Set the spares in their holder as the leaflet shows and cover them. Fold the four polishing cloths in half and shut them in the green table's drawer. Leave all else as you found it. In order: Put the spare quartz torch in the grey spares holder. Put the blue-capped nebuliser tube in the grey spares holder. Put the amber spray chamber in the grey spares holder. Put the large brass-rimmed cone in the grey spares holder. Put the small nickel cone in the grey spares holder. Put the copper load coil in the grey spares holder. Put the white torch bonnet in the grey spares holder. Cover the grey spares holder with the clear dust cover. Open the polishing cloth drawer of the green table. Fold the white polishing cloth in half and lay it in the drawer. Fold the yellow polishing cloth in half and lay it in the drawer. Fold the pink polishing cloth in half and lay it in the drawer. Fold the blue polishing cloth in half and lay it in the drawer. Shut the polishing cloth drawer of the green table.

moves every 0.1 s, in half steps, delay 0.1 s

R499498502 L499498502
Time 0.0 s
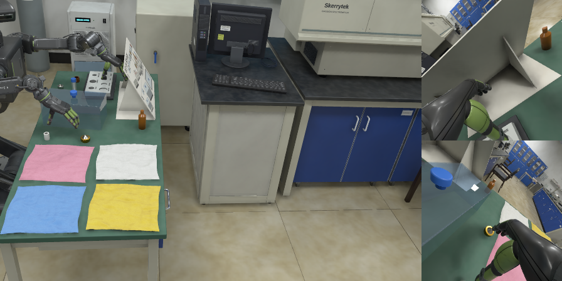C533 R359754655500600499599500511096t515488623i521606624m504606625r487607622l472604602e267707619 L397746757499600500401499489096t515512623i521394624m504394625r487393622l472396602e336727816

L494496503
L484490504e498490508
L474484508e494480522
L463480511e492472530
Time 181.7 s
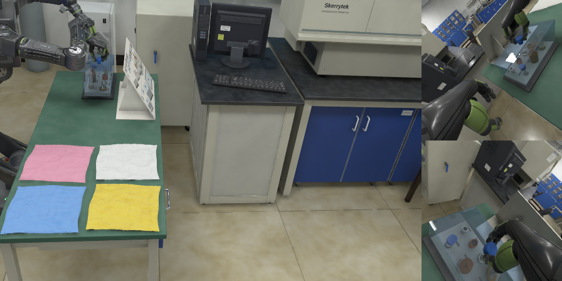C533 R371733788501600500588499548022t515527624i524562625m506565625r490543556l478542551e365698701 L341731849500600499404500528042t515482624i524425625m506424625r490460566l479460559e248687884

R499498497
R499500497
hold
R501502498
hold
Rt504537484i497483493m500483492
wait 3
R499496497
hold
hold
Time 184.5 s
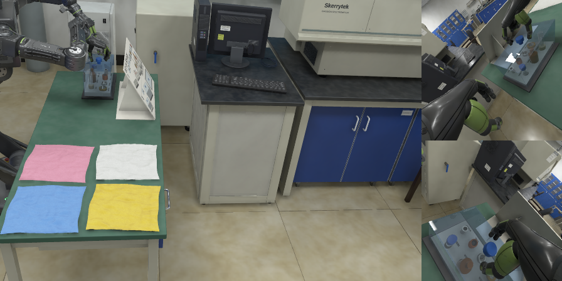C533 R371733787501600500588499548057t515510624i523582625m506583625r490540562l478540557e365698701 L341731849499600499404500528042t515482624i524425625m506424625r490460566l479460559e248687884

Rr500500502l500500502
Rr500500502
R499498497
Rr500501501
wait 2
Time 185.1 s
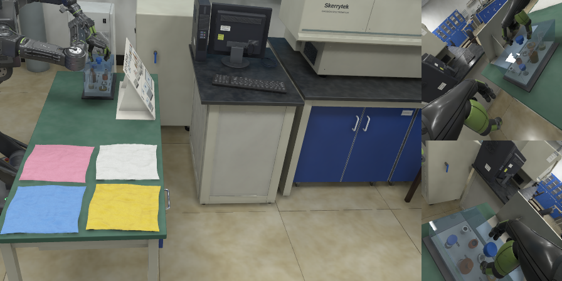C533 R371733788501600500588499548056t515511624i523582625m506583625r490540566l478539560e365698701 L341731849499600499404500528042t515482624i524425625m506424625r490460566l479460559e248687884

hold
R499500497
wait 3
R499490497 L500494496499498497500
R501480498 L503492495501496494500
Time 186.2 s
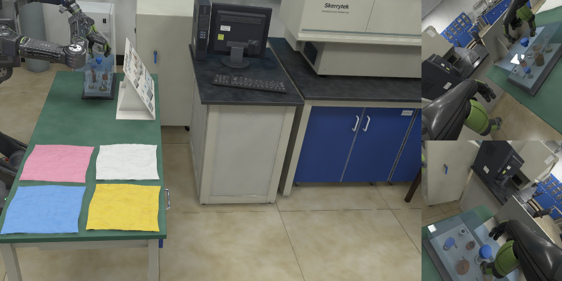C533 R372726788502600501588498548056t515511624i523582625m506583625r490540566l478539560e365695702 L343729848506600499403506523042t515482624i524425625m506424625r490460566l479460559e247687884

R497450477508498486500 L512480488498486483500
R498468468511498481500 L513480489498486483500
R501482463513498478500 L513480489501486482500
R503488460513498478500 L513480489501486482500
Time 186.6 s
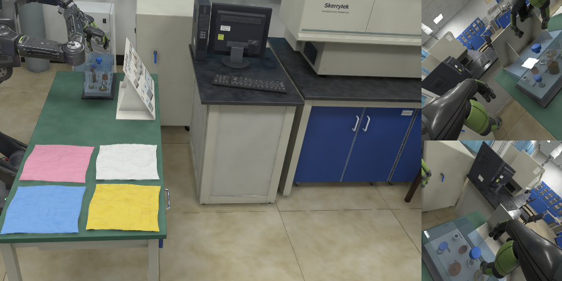C533 R372715784511599506587487548056t515511624i523582625m506583625r490540566l478539560e365691697 L346725847519598500403519513042t515482624i524425625m506424625r490460566l479460559e245687884

R504494454513498478500e490506438 L512480491499488481500
R508498447513500478500e485508431 L512480491499488481500
R517500438512500479500e477514420 L511482490499486481500
R527502435511500481500e470516413 L513482489500486484500
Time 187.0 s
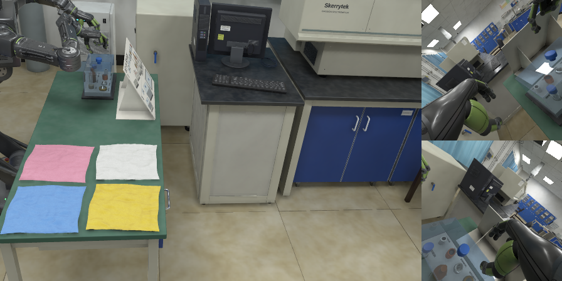C533 R374714775529594516582467547056t515511624i523582625m506583625r490540566l478539560e363693683 L349721845532595503405532503042t515482624i524425625m506424625r490460566l479460559e245687884

R533500431511502481500e463512409 L513480489500486484500
R538500432510502483500 L513480489499486481500
R538500434508502486500 L512482491499486481500
R539500437507502488500 L512482491501488482500
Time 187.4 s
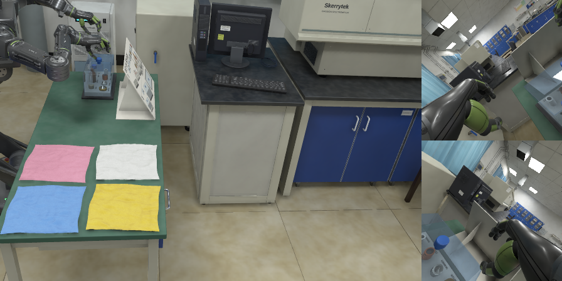C533 R381714761542588523577452543056t515511624i523582625m506583625r490540566l478539560e355696663 L353718844544590506411544493042t515482624i524425625m506424625r490460566l479460559e247689884

R535500444506502490500 L510484492500488484500
R531500451505502491500 L508486493499488486500
R524498463504502493500 L506488494499492490500
R517500475503502495500 L505490496500496493500
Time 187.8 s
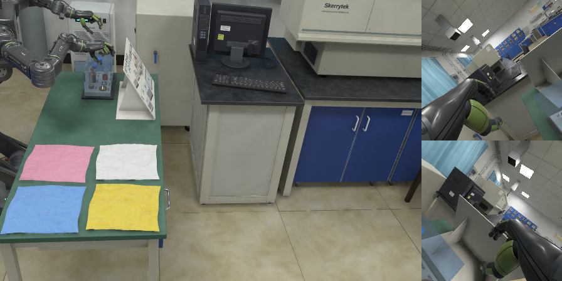C533 R390714748549583526573445539056t515511624i523582625m506583625r490540566l478539560e345696649 L356714842554584511418555485042t515482624i524425625m506424625r490460566l479460559e252691884

R507498488 L502494497500498496500
hold
L497500501
hold
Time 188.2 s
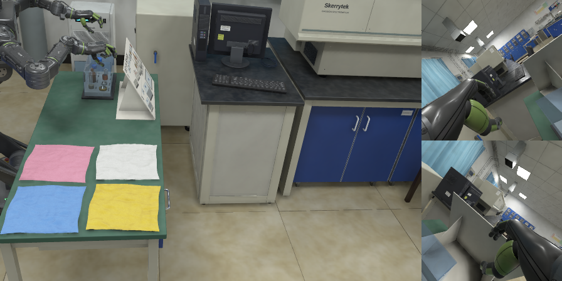C533 R392714745551582527572442538056t515511624i523582625m506583625r490540566l478539560e342696646 L357713842556582512420558483042t515482624i524425625m506424625r490460566l479460559e253692884

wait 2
L497498498
R499498502
L496498500
hold
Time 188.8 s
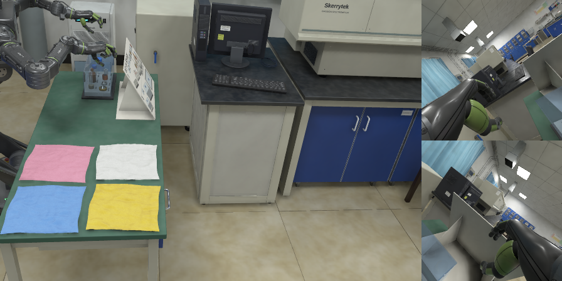C533 R392714746551582527572442538056t515511624i523582625m506583625r490540566l478539560e342696646 L357713842556582512420558483042t515482624i524425625m506424625r490460566l479460559e253692884

hold
hold
B500498498
B499494490
B497487479
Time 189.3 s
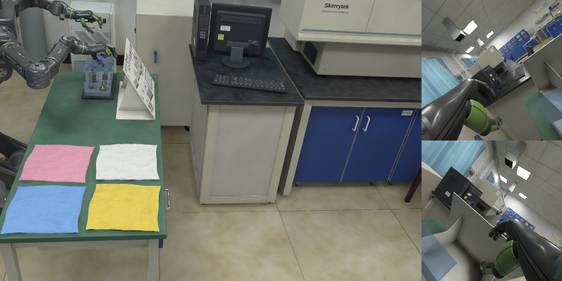C533 R392714745551582527572442538056t515511624i523582625m506583625r490540566l478539560e342696646 L357713841556582512420558483042t515482624i524425625m506424625r490460566l479460559e253692884

B495480468
B493474459
B491468449
B489463441
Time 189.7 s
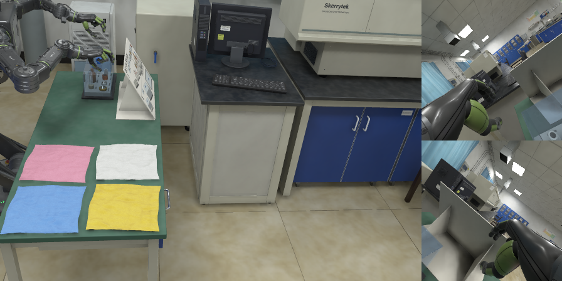C533 R392714730553582523575443533056t515511624i523582625m506583625r490540566l478539560e333696631 L364713828557582508419557489042t515482624i524425625m506424625r490460566l479460559e266692875

B488459435
B487456430
B487454425
B486453422
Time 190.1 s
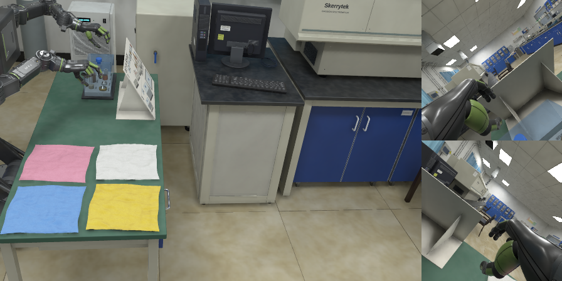C533 R387714687556582513580443518056t515511624i523582625m506583625r490540566l478539560e309696600 L377713789557582497418558504042t515482624i524425625m506424625r490460566l479460559e290692853

B485452421
B485452422
B486453424
B487455427
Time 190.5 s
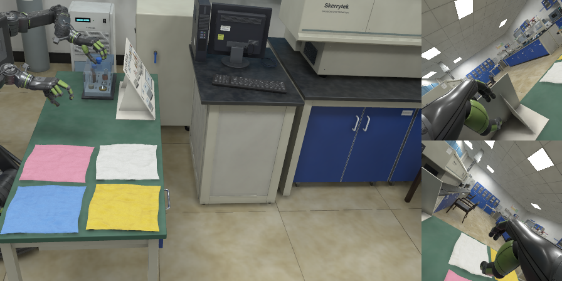C533 R366714631557582498582443497056t515511624i523582625m506583625r490540566l478539560e272696570 L383713732555582482422557526042t515482624i524425625m506424625r490460566l479460559e314692821

B488458432
B489462439
B491466446
B492472455
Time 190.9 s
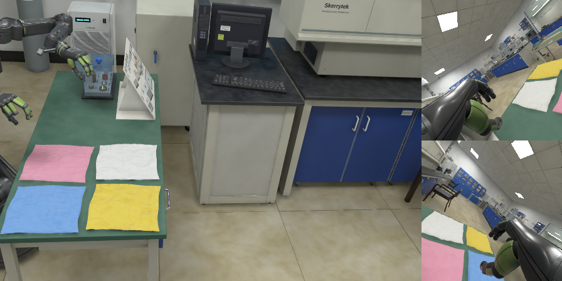C533 R339714591556582486579442480056t515511624i523582625m506583625r490540566l478539560e235696552 L377713686550582471429557542042t515482624i524425625m506424625r490460566l479460559e328692788

B494478465
B496485475
B498492486
B501497495
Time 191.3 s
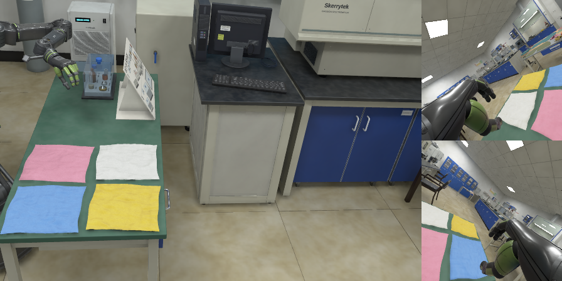C533 R321714573554582480576442471056t515511624i523582625m506583625r490540566l478539560e214696545 L369713663546582466435558549042t515482624i524425625m506424625r490460566l479460559e333692769

B506496495
B512492488
B519486479
B526481472
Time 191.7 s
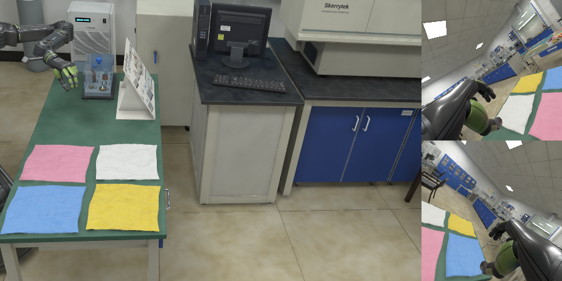C533 R319714569553582478576442469056t515511624i523582625m506583625r490540566l478539560e212696543 L370713658545582464436558550042t515482624i524425625m506424625r490460566l479460559e336692764

B532476466
B537472460
B542468455
B546465451
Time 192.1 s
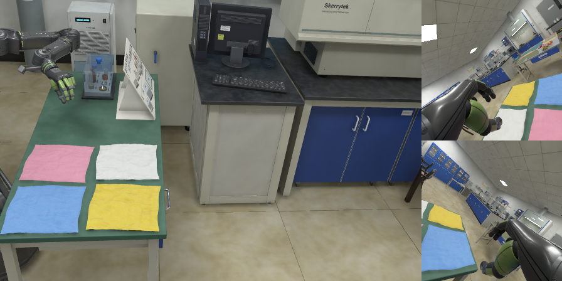C533 R315714545551582473572442461056t515511624i523582625m506583625r490540566l478539560e205696530 L374713628541582460441558557042t515482624i524425625m506424625r490460566l479460559e351692737

B549462447
B551460443
B553459441
L496496500 B555458440
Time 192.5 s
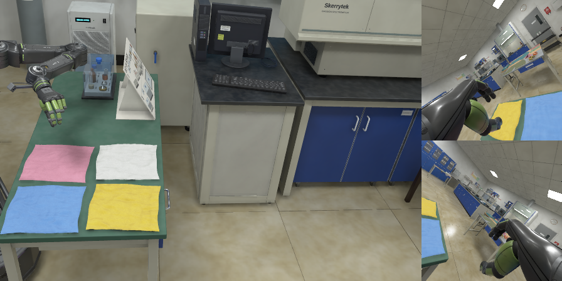C533 R303714509546582465565443450056t515511624i523582625m506583625r490540566l478539560e191696512 L375713581534582454451557566042t515482624i524425625m506424625r490460566l479460559e369692693

B555457440
B554457441
B552459442
B550461445
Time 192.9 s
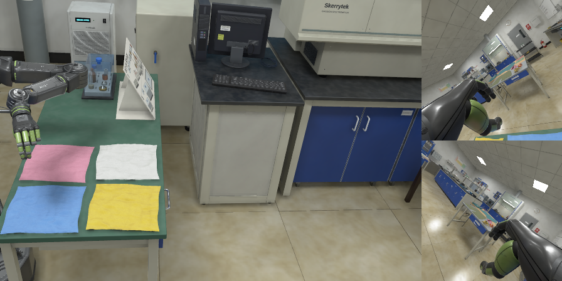C533 R282714471539582458555443439056t515511624i523582625m506583625r490540566l478539560e173696495 L366713529525582449464557574042t515482624i524425625m506424625r490460566l479460559e381692640

B547464449
B544467453
B539471458
B533475464
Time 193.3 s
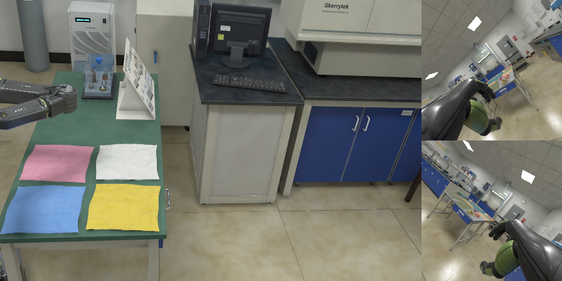C533 R258714441532582452544443431056t515511624i523582625m506583625r490540566l478539560e155696482 L350713485517582445476557578042t515482624i524425625m506424625r490460566l479460559e383692593

B527480470
B521485477
B515490484
B508494492
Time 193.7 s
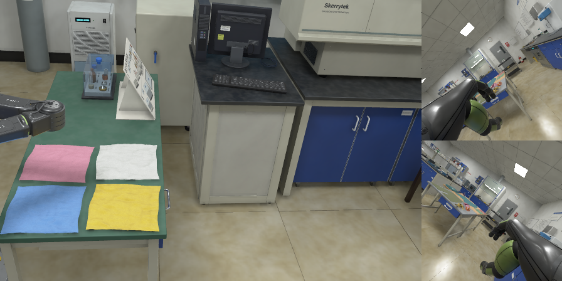C533 R241714426527582449538443427056t515511624i523582625m506583625r490540566l478539560e143696477 L338713461512582444484557580042t515482624i524425625m506424625r490460566l479460559e381692565

hold
hold
hold
hold
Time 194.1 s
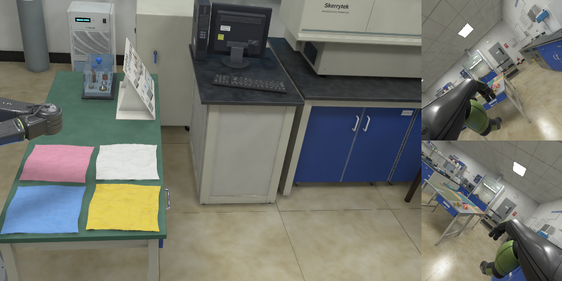C533 R239714424526582449537442427056t515511624i523582625m506583625r490540566l478539560e141696476 L336713458511582443485558580042t515482624i524425625m506424625r490460566l479460559e380692561

hold
hold
hold
hold
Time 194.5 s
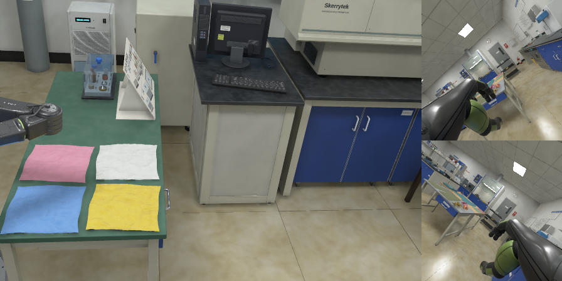C533 R239714424526582449537443427056t515511624i523582625m506583625r490540566l478539560e141696475 L336713457511582444485557580042t515482624i524425625m506424625r490460566l479460559e380692561

hold
hold
B502499501
B507497503
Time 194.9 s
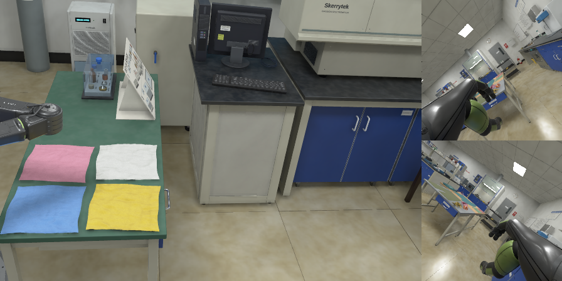C533 R239714424526582449537442427056t515511624i523582625m506583625r490540566l478539560e141696475 L336713458511582444485558580042t515482624i524425625m506424625r490460566l479460559e380692561

B515495506
B523492509
B530489512
B537487515
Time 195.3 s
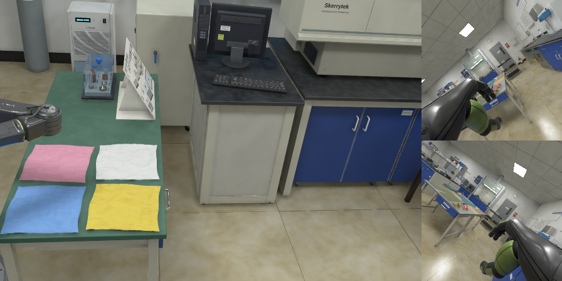C533 R241714418527582449538442428056t515511624i523582625m506583625r490540566l478539560e143696467 L338713454512582443483558580042t515482624i524425625m506424625r490460566l479460559e380692557

B544485518
B549483521
B553481522
B556480523
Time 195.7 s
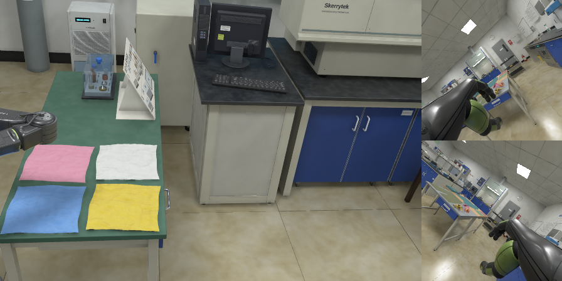C533 R249714398530582451542442430056t515511624i523582625m506583625r490540566l478539560e148696442 L343713439515582444479558579042t515482624i524425625m506424625r490460566l479460559e380692544

B559479524
B561479525
B562479526
B561479526
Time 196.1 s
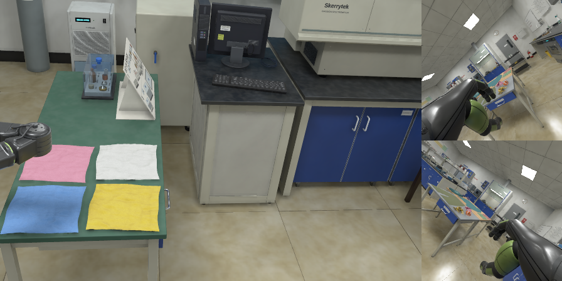C533 R261714371533582453547442433056t515511624i523582625m506583625r490540566l478539560e157696408 L352713418519582446473558577042t515482624i524425625m506424625r490460566l479460559e381692527

B560479525
B558480523
B554481522
B549483520
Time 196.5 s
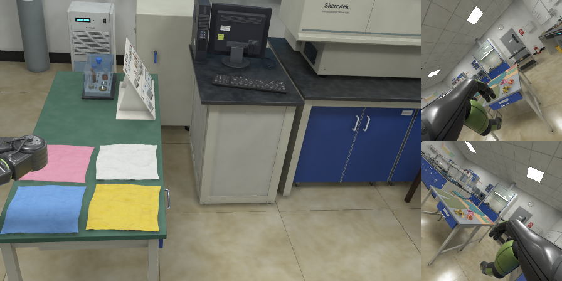C533 R275714345537582456552443437056t515511624i523582625m506583625r490540566l478539560e169696374 L363713399523582447468557575042t515482624i524425625m506424625r490460566l479460559e383692509

B544485518
B538487516
B531489513
B524491510
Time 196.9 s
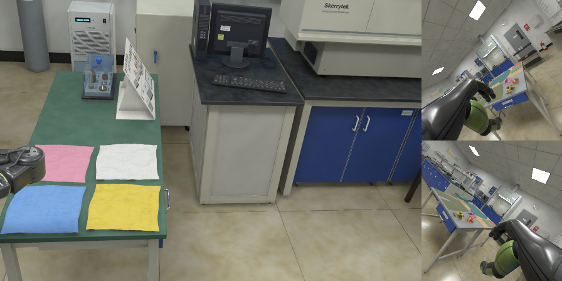C533 R288714326539582458555443440056t515511624i523582625m506583625r490540566l478539560e179696349 L372713385526582449463557573042t515482624i524425625m506424625r490460566l479460559e386692497

B516494507
B508497504
B504498503
B505497509
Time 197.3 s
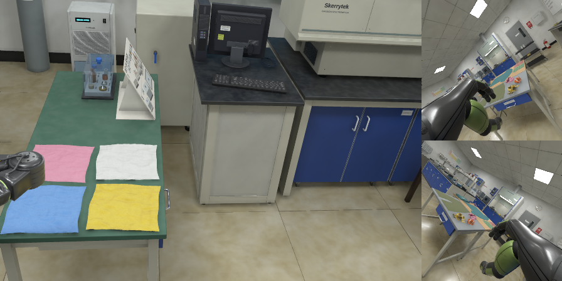C533 R293714318540582459557443441056t515511624i523582625m506583625r490540566l478539560e184696339 L375713379527582449462557572042t515482624i524425625m506424625r490460566l479460559e387692492

B510494519
B516490529
B521487538
B526484547
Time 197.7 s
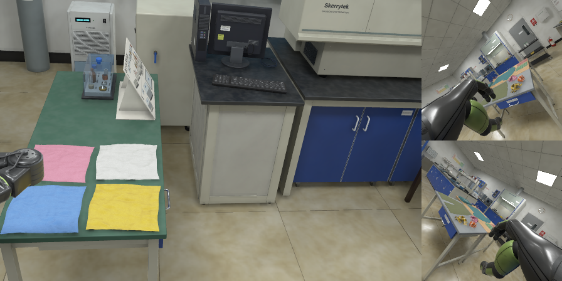C533 R300714317542582460560442444056t515511624i523582625m506583625r490540566l478539560e190696331 L379713382530582450458558570042t515482624i524425625m506424625r490460566l479460559e385692493

B531482554
B535480561
B538479568
B540478573
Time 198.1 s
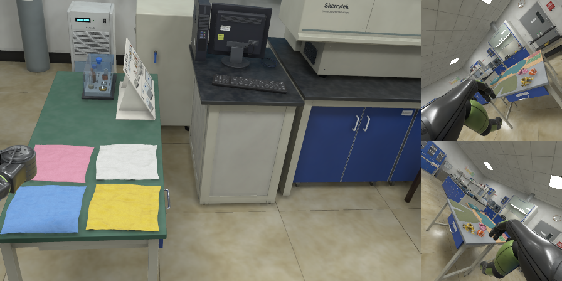C533 R323714309548582468568442454056t515511624i523582625m506583625r490540566l478539560e212696306 L390713386537582456447558562042t515482624i524425625m506424625r490460566l479460559e378692498

B542477576
B544476579
B545475580
B545475579
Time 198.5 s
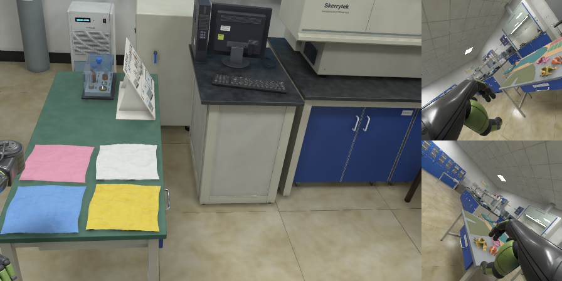C533 R357714307554582480577442471056t515511624i523582625m506583625r490540566l478539560e250696278 L405713397546582466434558549042t515482624i524425625m506424625r490460566l479460559e368692503

B545476578
B543477576
B540478573
B537479568
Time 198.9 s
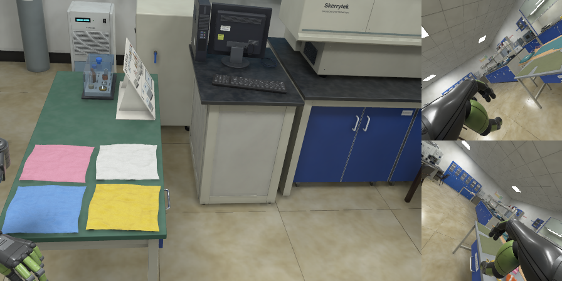C533 R388714311557582492581443488056t515511624i523582625m506583625r490540566l478539560e295696259 L416713409552582476426557534042t515482624i524425625m506424625r490460566l479460559e356692505

B534480561
B530482554
B526485546
B521488538
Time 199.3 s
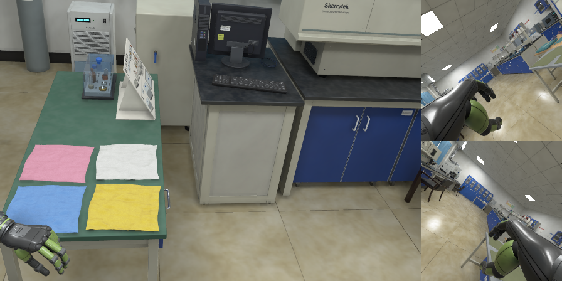C533 R418714322557582504582443506056t515511624i523582625m506583625r490540566l478539560e333696252 L424713425556582488420557517042t515482624i524425625m506424625r490460566l479460559e346692505

B516491529
B510494519
B504497509
hold
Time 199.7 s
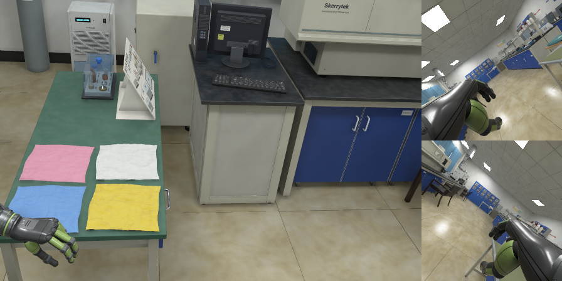C533 R431714329557582510581443513056t515511624i523582625m506583625r490540566l478539560e352696251 L427713432557582494419557509042t515482624i524425625m506424625r490460566l479460559e341692505

hold
hold
hold
hold
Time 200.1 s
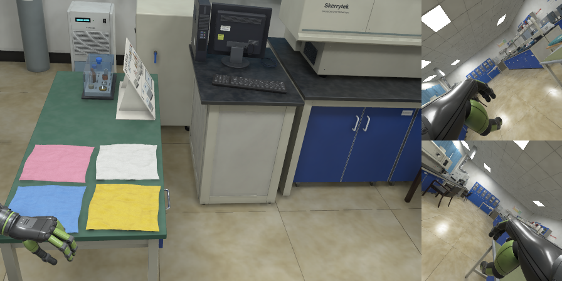C533 R430714330557582510581442514056t515511624i523582625m506583625r490540566l478539560e352696251 L426713432557582494419558509042t515482624i524425625m506424625r490460566l479460559e341692505

hold
hold
hold
hold
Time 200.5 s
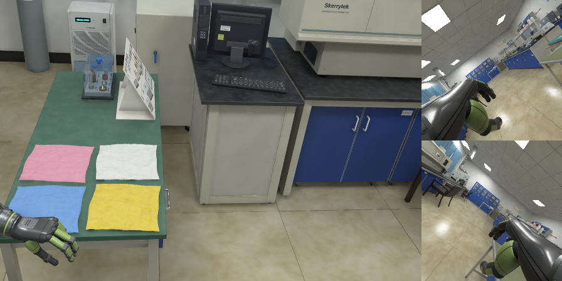C533 R430714330557582510581443514056t515511624i523582625m506583625r490540566l478539560e352696251 L427713432557582494419557509042t515482624i524425625m506424625r490460566l479460559e341692505

B503500500
B506500500
B511500501
B515501501
